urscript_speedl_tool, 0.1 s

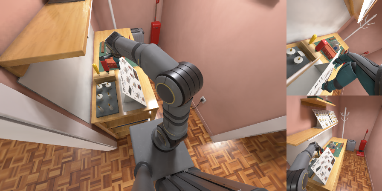R -156 403 486, 1 100 1, -30 -1 95, 60, tips 13 3 105, 18 75 106, 3 75 105. Base. Head -15 58. Camera 714, 0 85 53, 100 0 0

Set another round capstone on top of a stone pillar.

speedl(in_tool([-0.021, 0.019, -0.003, 0.00, 0.00, 0.00]), a=5)
rq_move(66)
set_thumb([0.000, 0.000, 0.000])
set_index([0.000, 0.000, 0.000])
set_middle([0.000, 0.000, 0.000])
set_base([0.000, 0.000, 0.00])
set_head([0.00, 0.00])
